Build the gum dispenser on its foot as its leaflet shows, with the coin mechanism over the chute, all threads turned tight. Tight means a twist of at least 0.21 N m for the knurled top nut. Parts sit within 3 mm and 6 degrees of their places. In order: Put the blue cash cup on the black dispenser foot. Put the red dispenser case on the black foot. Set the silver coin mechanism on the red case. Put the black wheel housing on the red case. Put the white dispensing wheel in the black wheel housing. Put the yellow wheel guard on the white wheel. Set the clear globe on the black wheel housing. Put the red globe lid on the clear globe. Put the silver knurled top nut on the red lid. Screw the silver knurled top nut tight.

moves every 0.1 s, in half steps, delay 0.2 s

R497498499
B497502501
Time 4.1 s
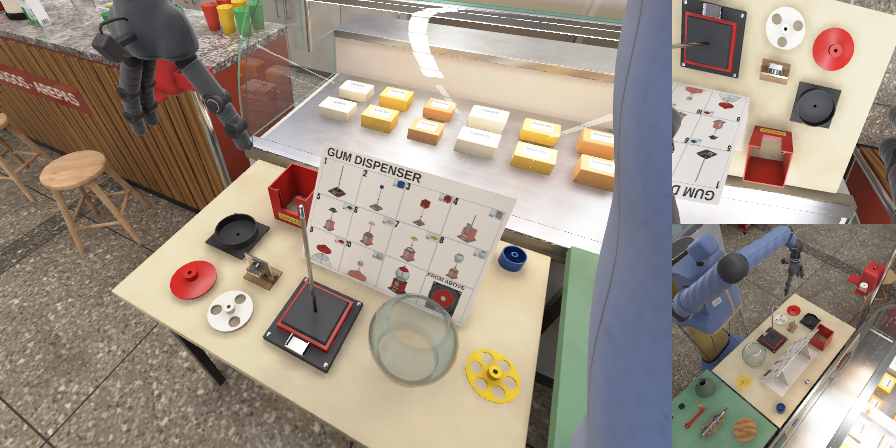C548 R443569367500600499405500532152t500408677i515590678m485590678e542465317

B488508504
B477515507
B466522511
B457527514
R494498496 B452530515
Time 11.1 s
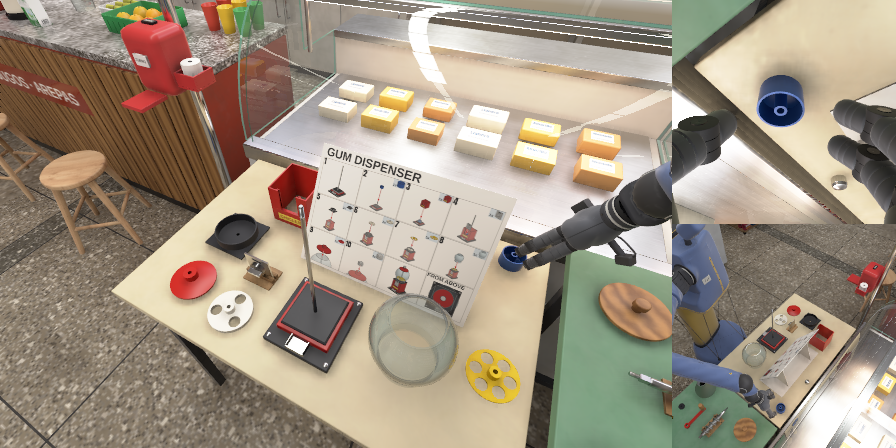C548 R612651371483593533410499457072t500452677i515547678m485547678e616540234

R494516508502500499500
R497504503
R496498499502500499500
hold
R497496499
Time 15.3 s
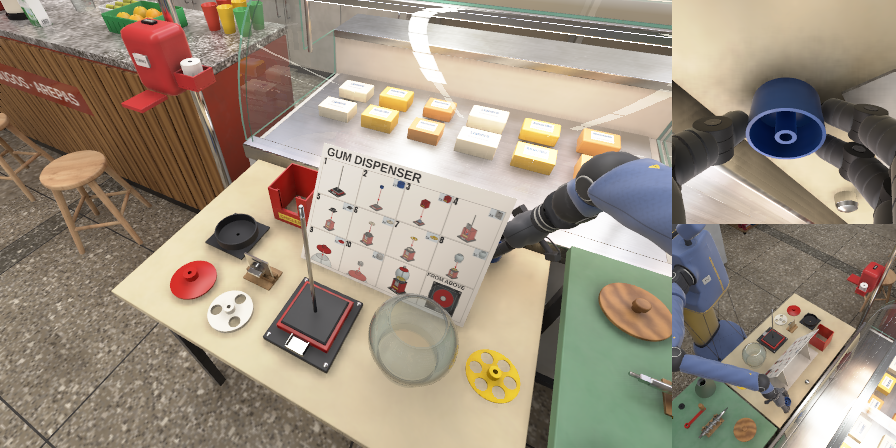C548 R596669388482592535410500455050t500464676i515537678m485535678e610551253

R497490499
R497484499
R501470497500502500500
R505454496500506500500
R511432494500510500500
R515418493500514500500e503468484
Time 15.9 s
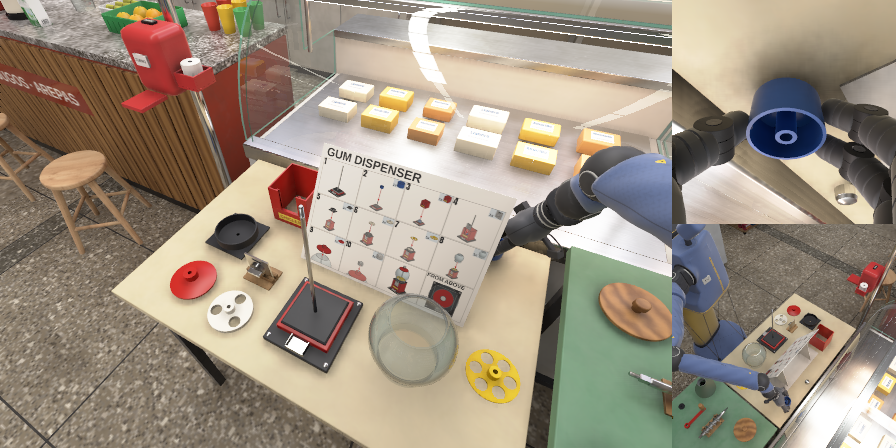C548 R597665387483592535410500457050t500464676i515537678m485535678e610550252

R520406491500518500500e502464482
R526400489498522501500e502468482
R527396487498524501500e502466480
R528394488498526501500e499462484
R528394488497526499500e496464489
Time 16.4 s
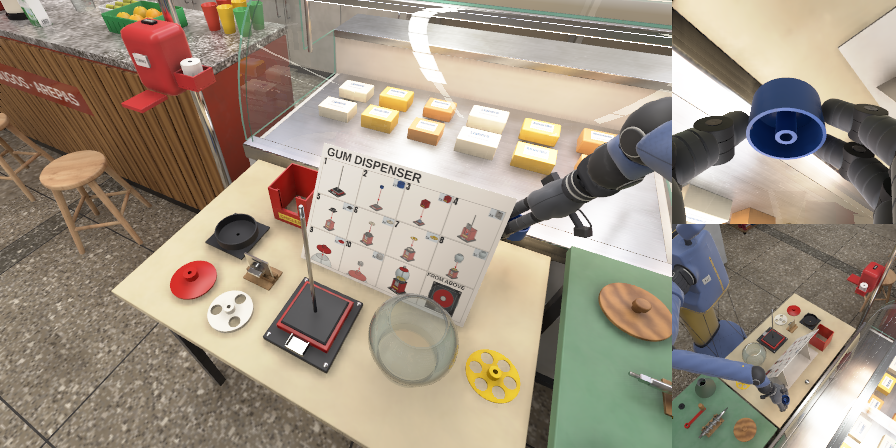C548 R602645386487592538405499470050t500464676i515537678m485535678e612542245

R530392488497526499500e495464491
R523396488500524500500e494464494
R511404488500524500500
R489416487497522499500
R466428488497518499500
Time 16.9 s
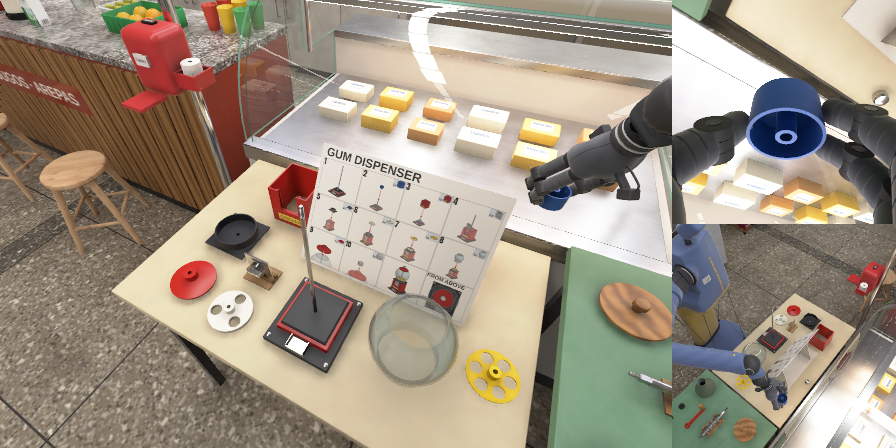C548 R610617383496592540400499493050t500464676i515537678m485535678e612531239

R439442489497516499500
R418458488498514501500e489478510
R403466489500512500500e487478513
R392468488500510500500e487480517
R391470489498510501500e484480522
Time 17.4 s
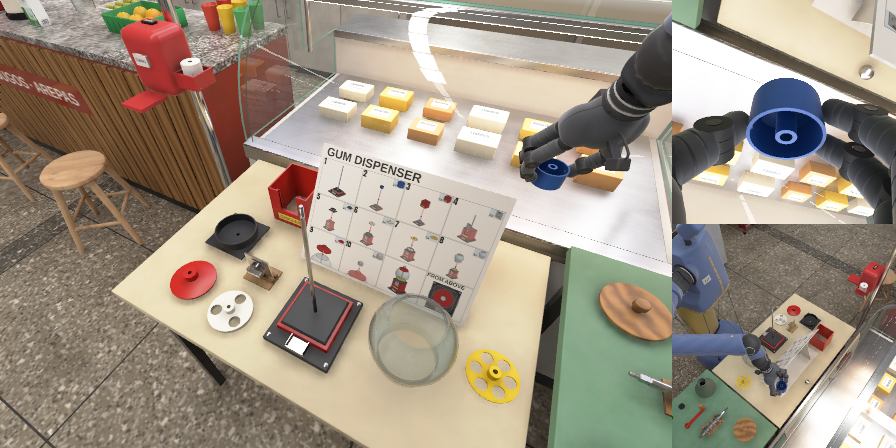C548 R597600379503592539401499511050t500464676i515537678m485535678e610523238

R392472488498510501500e481478525
R391472489498508501500e472460524
R392470486498508501500e466446524
R390468487498510501500e465452529
R390472487500510500500e460450531
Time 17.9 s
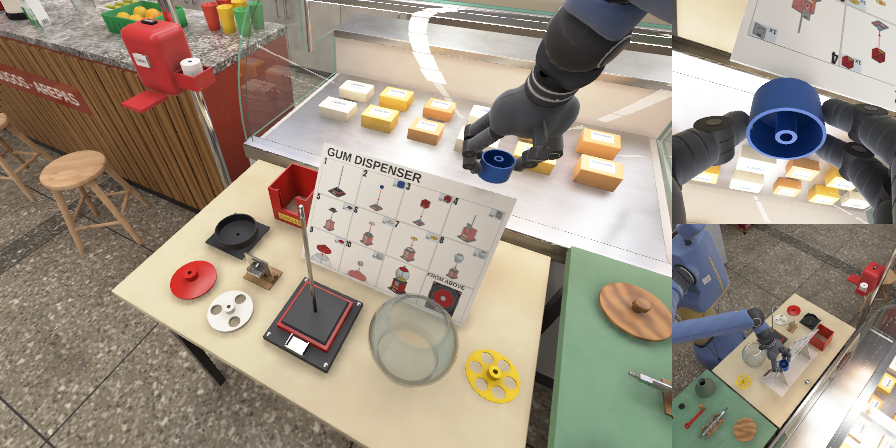C548 R572594377507592538402499520050t500464676i515537678m485535678e605515243

R392474488498510501500e453440529
R392470486499510503500e452446531
R391470484499508503500e452456533
R395472483500508500500e442442528
R395472477500508500500e441440524
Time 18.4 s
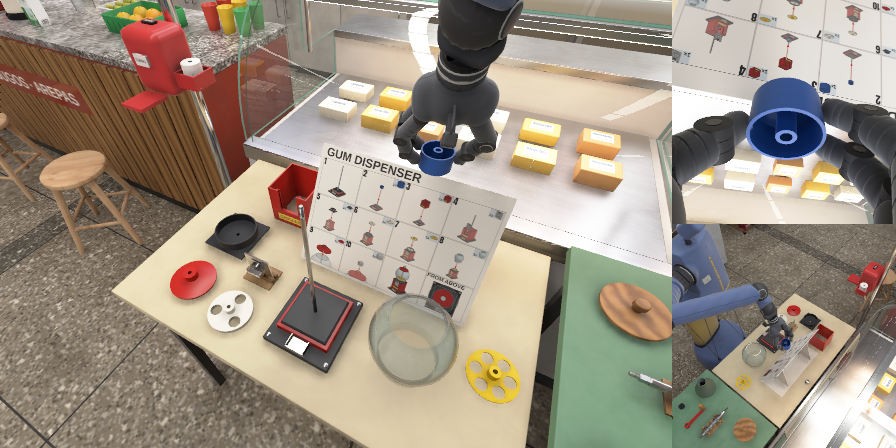C548 R543587374510592537404499529050t500464676i515537678m485535678e592499251

R398470467498508501500e450454521
R405474456499508503500e458462512
R410476446499508503500e450442496
R413474437500508500500e450440490
R415474430500508500500e459454493
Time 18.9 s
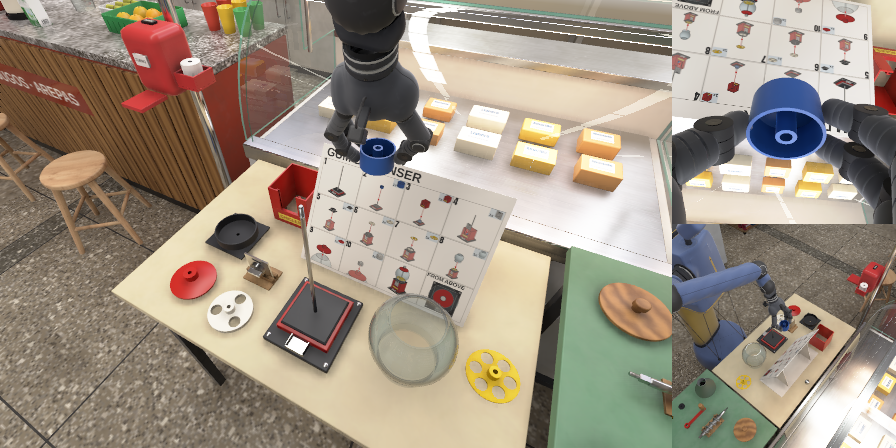C548 R514580365513592536407499538050t500464676i515537678m485535678e577484257

R419480430498508501500e465464495
R423484435498506501500e450446483
R435492446498504501500e452452484
R447498455498504501500e469474496
R464506470e487496506
